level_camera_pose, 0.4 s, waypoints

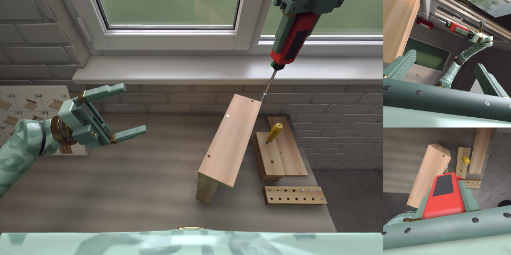R 211 212 371, 0 100 -1, 96 0 28, 42. L -133 299 251, 96 -12 25, -16 -98 14, 110. Base. Head 0 55. Camera 704, 0 82 57, 100 0 0
R553553343500600499596500528042 L467575313596488525484402514110 B500500500 E500500

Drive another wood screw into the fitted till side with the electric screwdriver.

R550553349500600500596500528031
